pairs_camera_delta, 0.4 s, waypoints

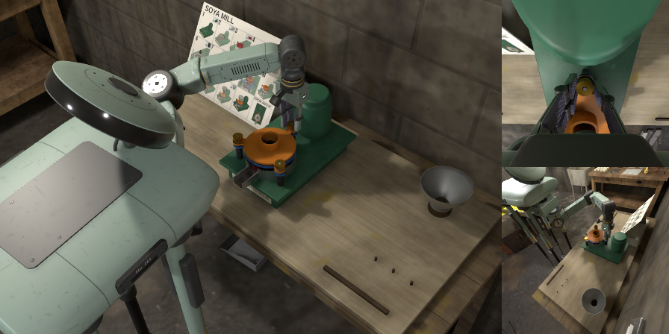R 121 -131 1649, 5 69 72, 72 47 -50, 27. Base. Camera 1285, -5 -69 -72

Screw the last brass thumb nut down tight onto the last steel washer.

position x=-1 y=+1 z=+0 rotation rx=+0.1 ry=+1.5 rz=+1.6 grip=+10 | base forward=+0 left=+0 turn_left=+0.0
